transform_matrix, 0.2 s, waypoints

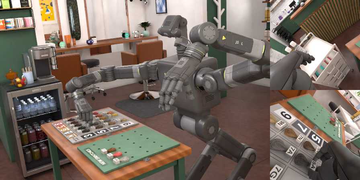R 472 -273 878, 0 0 -100, 0 100 0, 12, tips 15 28 124, 16 66 125, 7 45 63, -11 43 56, -22 42 50. L 440 433 1149, 0 0 -100, -100 0 0, 96, tips 15 12 123, 21 -106 124, 4 -106 125, -13 -107 122, -28 -104 102. Base. Camera 1007 1127 1430, -50 -83 -26, -84 53 -8
right matrix: -1.000 0.005 -0.002 0.472 0.005 1.000 -0.002 -0.273 0.002 -0.002 -1.000 0.878; gripper: 0.012; thumb: 0.015 0.028 0.124; index: 0.016 0.066 0.125; middle: 0.007 0.045 0.063; ring: -0.011 0.043 0.056; little: -0.022 0.042 0.050
left matrix: 0.001 -1.000 -0.001 0.440 -1.000 -0.001 -0.002 0.433 0.002 0.001 -1.000 1.149; gripper: 0.096; thumb: 0.015 0.012 0.123; index: 0.021 -0.106 0.124; middle: 0.004 -0.106 0.125; ring: -0.013 -0.107 0.122; little: -0.028 -0.104 0.102
base: 0.000 0.000 0.000

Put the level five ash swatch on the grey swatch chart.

right matrix: -1.000 0.005 0.000 0.473 0.005 1.000 0.015 -0.272 0.000 0.015 -1.000 0.884; gripper: 0.018; thumb: 0.015 0.022 0.124; index: 0.016 0.071 0.125; middle: 0.007 0.045 0.065; ring: -0.011 0.042 0.058; little: -0.022 0.041 0.051
left matrix: 0.001 -1.000 -0.001 0.440 -1.000 -0.001 -0.003 0.433 0.003 0.001 -1.000 1.149
